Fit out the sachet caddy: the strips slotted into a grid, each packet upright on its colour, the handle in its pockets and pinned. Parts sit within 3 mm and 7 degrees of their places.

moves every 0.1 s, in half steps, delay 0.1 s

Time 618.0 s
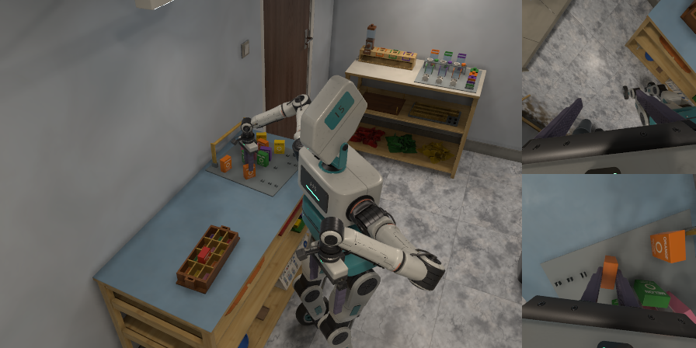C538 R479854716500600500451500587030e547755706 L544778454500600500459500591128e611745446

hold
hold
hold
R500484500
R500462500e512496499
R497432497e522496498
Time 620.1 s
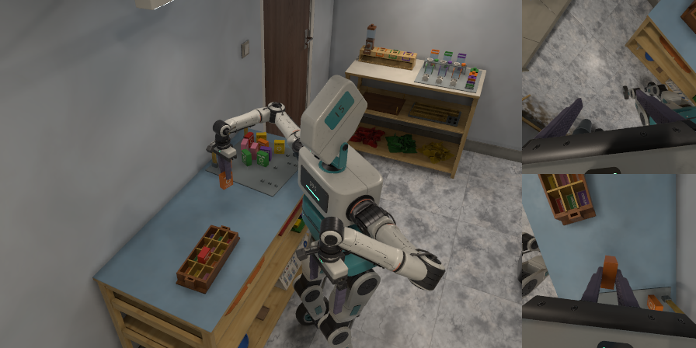C538 R453821654500600500431500572029e514761701 L544778454500600500459500591128e611745446

R471498396500488500500
R475500395498488501500
R478502392498488501500
R481502393500488500500e425522430
R483504392500486500500
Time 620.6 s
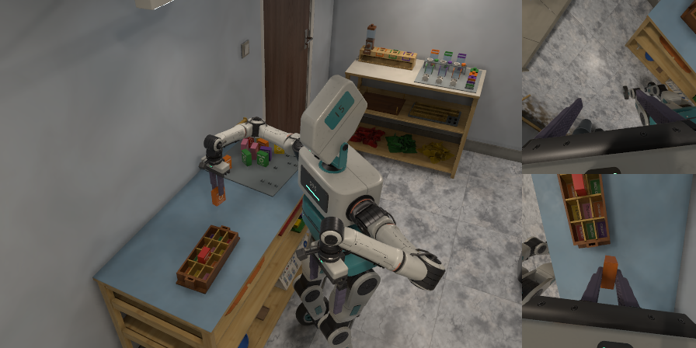C538 R446821622500600500422500562029e487773682 L544779454500600500459500591128e611745446

R487502391498486501500
R493506392498488501500e445504420
R495506393501488502500e451496419
R495506391499486502500e457488419
R497508390498486501500e463484417
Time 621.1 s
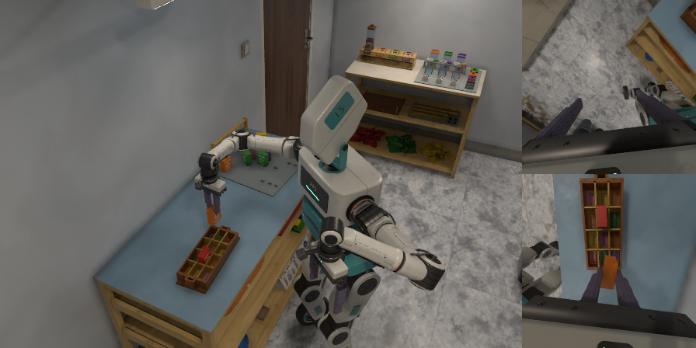C538 R444823592500600500414500552029e472774659 L544778454500600500459500591128e611745446

R499508392498488501500e468488413
R500510394498488501500e475500407
R500512396498488501500
R500518402498488501500
R499524434
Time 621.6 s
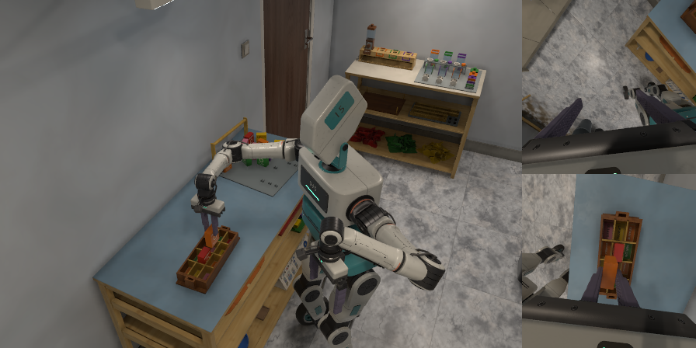C538 R444826563501600500409500541029e466773634 L544778454500600500459500591128e611745446

R501526466499496502500
R501520489
R499512498
R500508500
R500506500
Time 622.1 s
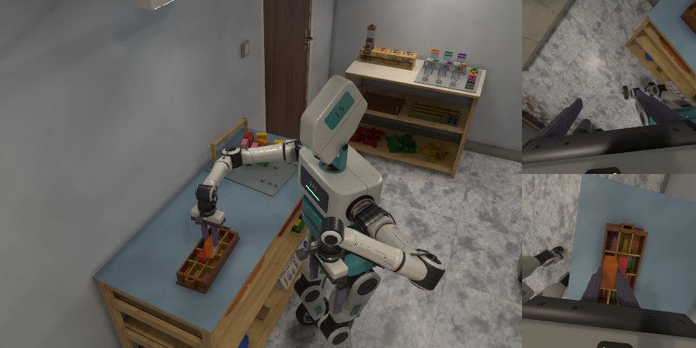C538 R444831559499600500408500540029e466775630 L544778454500600500459500591128e611745446

hold
hold
hold
R500510500
R500522500
R500534500
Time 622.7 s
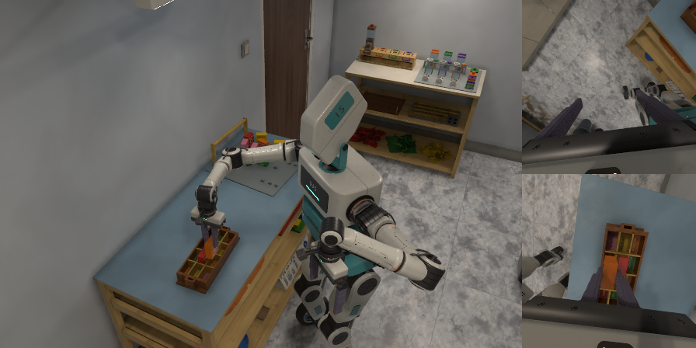C538 R444833559499600500408500540029e466776630 L544778454500600500459500591128e611745446

R500542500
R502550499
R502554499
R500550500
R498544501
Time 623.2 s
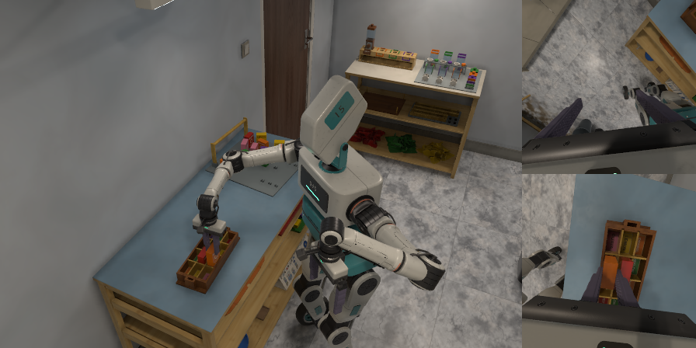C538 R444844559500600500408500540029e467781631 L544778454500600500459500591128e611745446

R498534501
R500526500500500500504
R500516500
R500510500
hold
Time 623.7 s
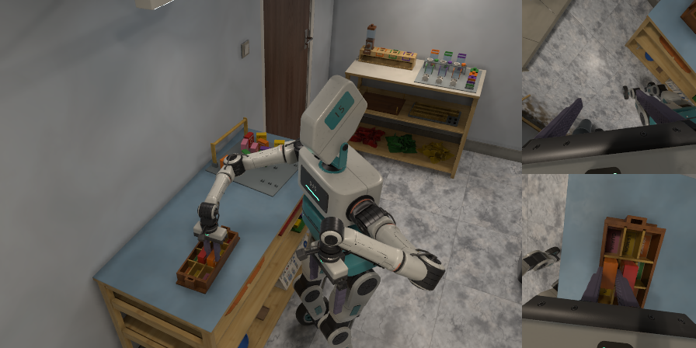C538 R444853559500600500408500540033e468785630 L544778454500600500459500591128e611745446

hold
hold
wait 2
R500474500
R499448504
R500434523
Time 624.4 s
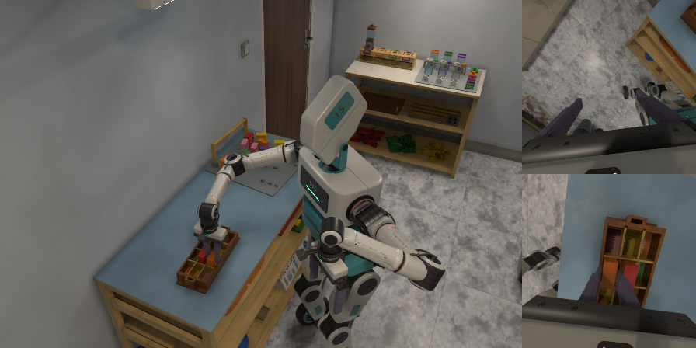C538 R444852559500600500408500540033e467784631 L544779454500600500459500591128e611745446

R501436546500502500511
R501452575501504498500
R502470598501504498500
R502482606500504500500
R503490608500504500500
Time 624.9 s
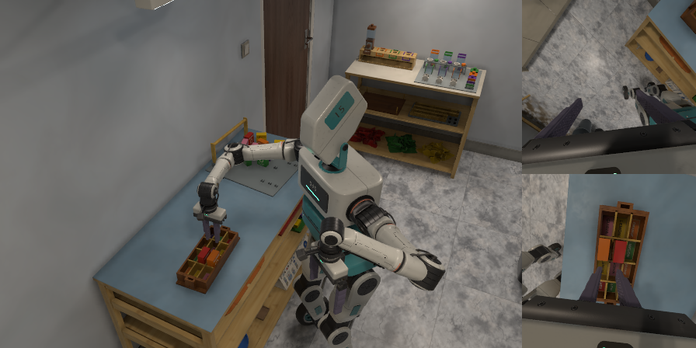C538 R444837574500600500409500542034e468778645 L544779454500600500459500591128e611745446

R503494610501504498500
R501494610501506498500
R501494608502506499500
R501494608502504499500
R501494608502504499500
